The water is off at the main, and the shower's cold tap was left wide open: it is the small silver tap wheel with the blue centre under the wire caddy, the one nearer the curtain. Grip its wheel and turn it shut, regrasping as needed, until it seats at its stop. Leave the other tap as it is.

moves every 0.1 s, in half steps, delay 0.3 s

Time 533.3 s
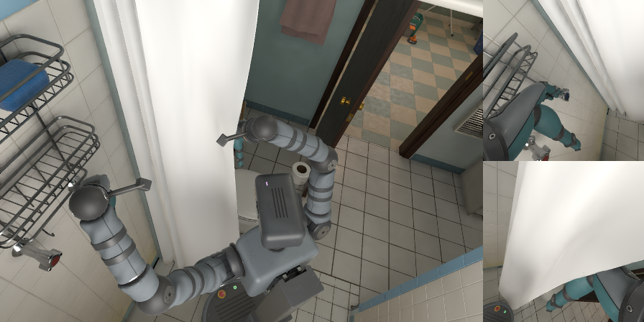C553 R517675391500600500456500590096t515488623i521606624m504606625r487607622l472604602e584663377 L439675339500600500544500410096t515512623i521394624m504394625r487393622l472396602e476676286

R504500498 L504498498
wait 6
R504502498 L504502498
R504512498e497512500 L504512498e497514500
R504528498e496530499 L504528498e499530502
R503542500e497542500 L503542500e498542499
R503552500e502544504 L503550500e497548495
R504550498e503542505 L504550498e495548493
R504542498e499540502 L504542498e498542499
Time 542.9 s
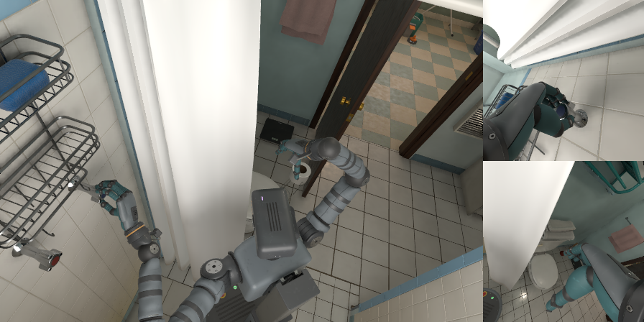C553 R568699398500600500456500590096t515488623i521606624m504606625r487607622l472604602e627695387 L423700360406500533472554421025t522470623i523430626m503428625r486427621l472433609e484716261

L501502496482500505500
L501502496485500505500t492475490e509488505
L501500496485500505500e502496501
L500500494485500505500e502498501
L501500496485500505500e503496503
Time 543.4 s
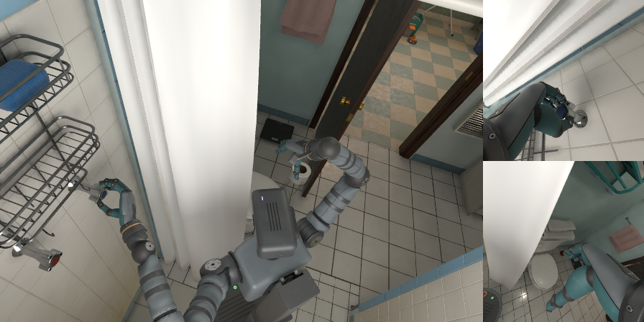C553 R568699399500600500456500590096t515488623i521606624m504606625r487607622l472604602e627695387 L423700359406500533468520408026t520471623i523431625m504428625r486426621l472433609e492706263

L501498496488500505500e503496503
L501498496486500507500e502494504
L501498496485500505500e502494504
L501498496485500505500
L501498496481498507500t492475490i497519494
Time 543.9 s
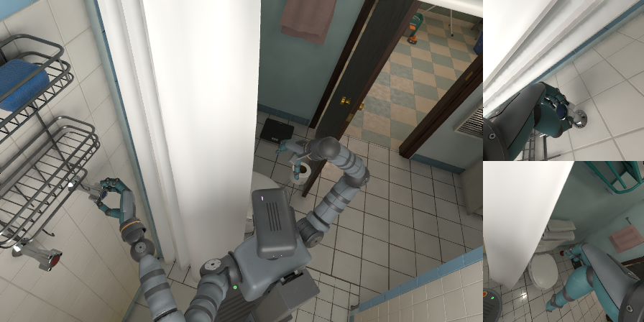C553 R568699399500600500456500590096t515488623i521606624m504606625r487607622l472604602e627695387 L422700359406500533467508406026t519471623i523432625m504428625r486426621l472433609e492706263

L501498496464498514500
L501498496449502519500e434536503
L501496496438502523500e429526517
L502494494428500525500e446496535
L503494497424500526500e466472545
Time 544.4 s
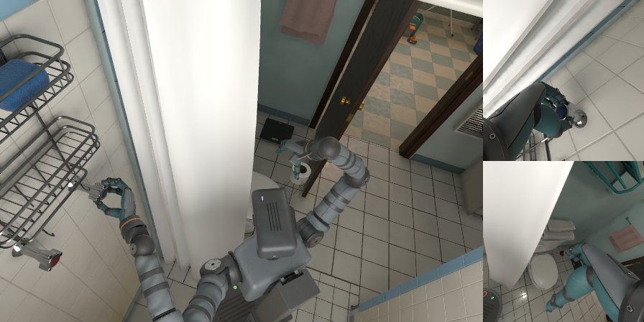C553 R568699398500600500456500590096t515488623i521606624m504606625r487607622l472604602e627695387 L422700359405500533468483407026t518471623i521432625m504428625r486426621l472433609e485710264

L503494497422500528500e479460548
L503494497422500528500e486454552
L504494498422500528500e487458555
R503500500 L504494498427500526500t492475490m501512496r503506499e482466556
L503496500432500523500e489470552
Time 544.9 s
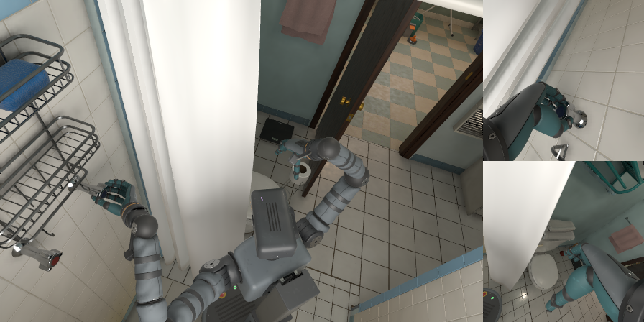C553 R568699398500600500456500590096t515488623i521606624m504606625r487607622l472604602e627695387 L422699359406500533479423440026t518471623i521432625m504428625r486426621l472433609e476704275

L503496500439500521500e495474546
L504496501446500519500e493482542
L506496502457502516500
L506496505465500512500t490474490i501518494r500503500e499486526
L505496504475500510500e496492520
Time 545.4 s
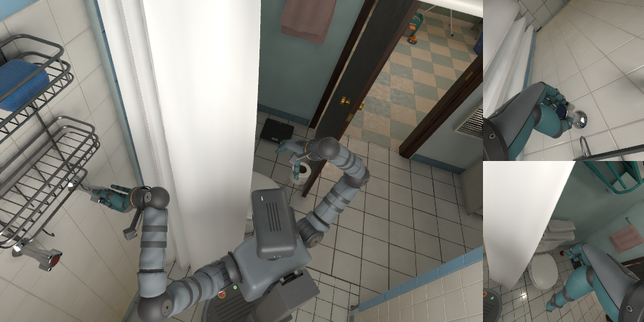C553 R568699398500600500456500590096t515488623i521606624m504606625r487607622l472604602e627695387 L422698358405501533498400497025t518472623i520433625m504429625r488426622l472433609e472697288

L505496504486500507500t485476490i502520494r499502500
hold
Lt482479490r499503499
hold
Lt492489496i502511497m501505498r500501500
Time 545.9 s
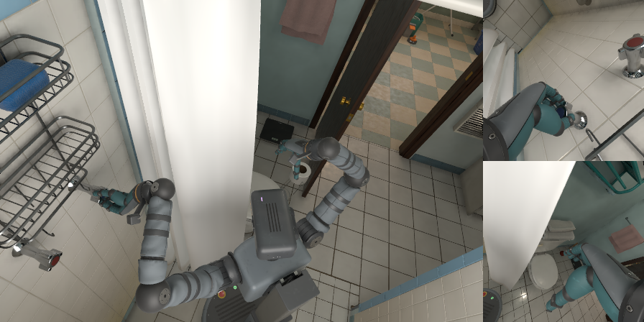C553 R568699398500600500456500590096t515488623i521606624m504606625r487607622l472604602e627695387 L422698358406501533505402518022t524467623i518431625m504430625r488432621l472433609e472696291

Lt501500500i501500500m500500501r500499500
Lt500501500i500499500m500499500r501498500l500499500
Lt498502500i500498500m500499500r500498500l500498500
Lt497503500i500498500m500498499r500497500l500497500
Lt496504501i500498500m500498500r500497500l500496500
Lt492515502i501492500m500492500r500491500l500489500
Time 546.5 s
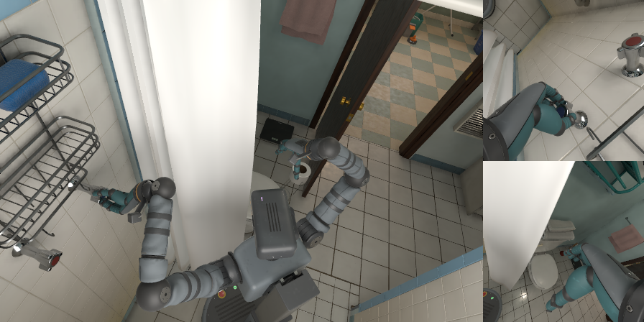C553 R568699399500600500457500590096t515488623i521606624m504606625r487607622l472604602e627695387 L422698359406501533506402520025t528468622i517428626m504427626r488431621l472433609e472695291

L504500501t489522502i502489499m500492500r500491501l501489500
Lt487525502i503492500m500495500l501491500
Lt485519500i502498500r500496500l500495500
Lt491506500l500497500
Lt499496500i501502500
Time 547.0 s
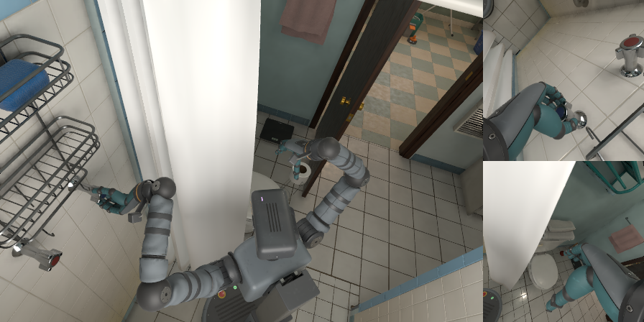C553 R568699398500600500456500590096t515488623i521606624m504606625r487607622l472604602e627695387 L422698359406500533507402520054t520487624i519418625m504419625r488421622l473420609e472695292

Lt503492501
hold
hold
hold
L510498495t500502500i500498500m500497500r500497500l500497500
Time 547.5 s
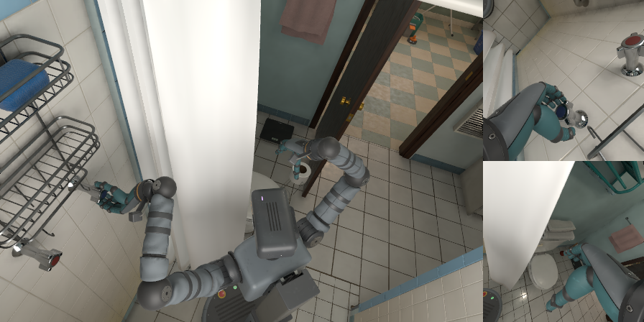C553 R568699398500600500456500590096t515488623i521606624m504606625r487607622l472604602e627695387 L422698359406500533507402520054t515488625i521419625m504419626r488419621l473417609e472695291

L522498490
L543498484t500505500i500495500m500495500r500495500l501497500
L565498477
L578498472t500505500i500495500m500496500r500495500l500495500
L582500471t500504500i500496500m500496500r500496500l499495499
L573500474t500506500i500495500m500495500r500495500l499494499
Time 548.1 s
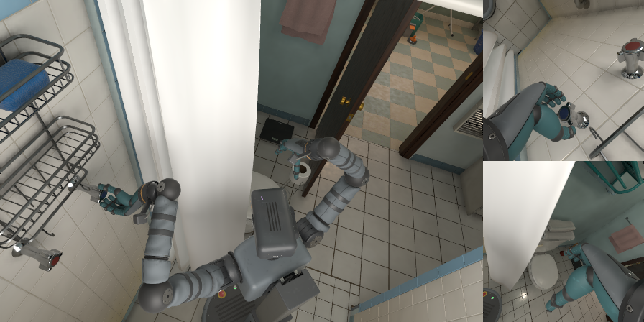C553 R568699399500600500456500590096t515488623i521606624m504606625r487607622l472604602e627695387 L429698357406500533507402520060t515490625i521416625m504415626r488415621l473414609e475695288

L558500479i500495500m500495500r500495500l500496499
L539500486
L517500493
hold
hold
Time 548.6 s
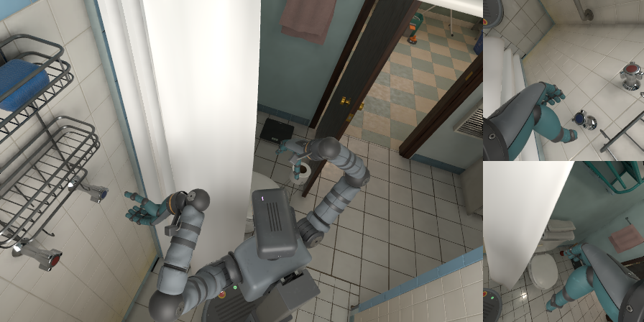C553 R568699399500600500456500590096t515488623i521606624m504606625r487607622l472604602e627695387 L448698350406500533507402520074t515498625i521408625m504409626r488408621l472407608e481693284

hold
L503498497
hold
hold
hold
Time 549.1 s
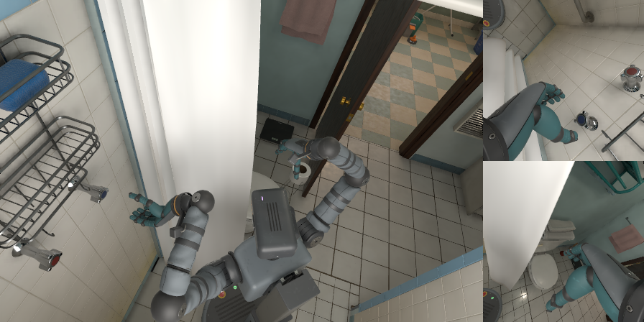C553 R568699399500600500456500590096t515488623i521606624m504606625r487607622l472604602e627695387 L448698350406500533507402520075t515498625i521408625m504408626r488407621l472406607e482693284

hold
hold
hold
hold
hold
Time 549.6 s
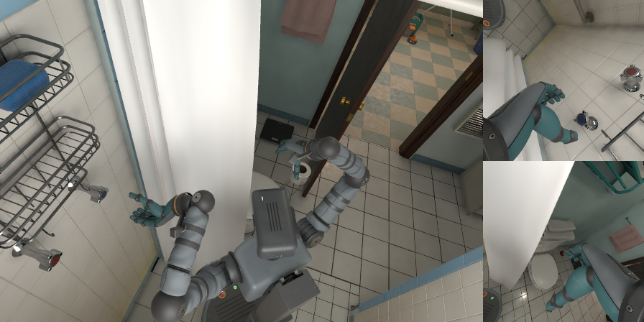C553 R568699399500600500456500590096t515488623i521606624m504606625r487607622l472604602e627695387 L448698350406500533507402520075t515498625i521408625m504408626r488407621l472406607e482693284

hold
hold
hold
hold
hold
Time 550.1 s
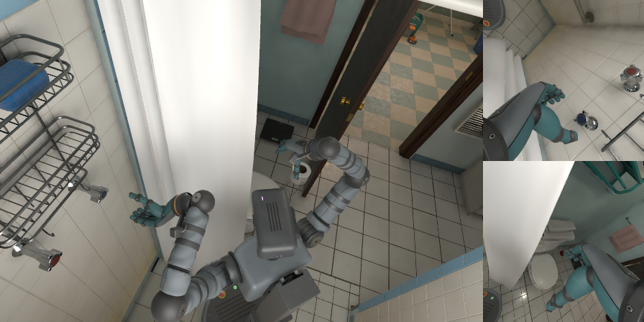C553 R568699399500600500456500590096t515488623i521606624m504606625r487607622l472604602e627695387 L448698350406500533507402520075t515498625i521408625m504408626r488407621l472406607e482693284

done
